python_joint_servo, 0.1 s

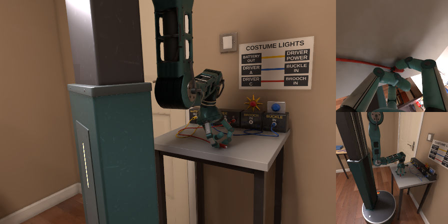R joints -27 -10 111 13 -93 119, 293 77 -2, 1 -42 -91, 0 -91 42, 28, tips 0 30 107, 16 9 138, -17 10 138. Torso joints 731. Base. Camera -265 -487 273, 52 84 -18, 84 -54 -5
arm.servo_j([-0.479, -0.173, 1.932, 0.232, -1.632, 2.073])
arm.gripper.move(0.028)
arm.move_thumb(0.000, 0.030, 0.107)
arm.move_index(0.016, 0.009, 0.138)
arm.move_middle(-0.017, 0.010, 0.138)
torso.move(0.731)
base.move(0.000, 0.000, 0.000)

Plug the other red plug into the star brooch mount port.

arm.servo_j([-0.478, -0.173, 1.928, 0.233, -1.628, 2.072])
arm.gripper.move(0.007)
arm.move_index(0.004, 0.002, 0.128)
arm.move_middle(-0.005, 0.003, 0.128)
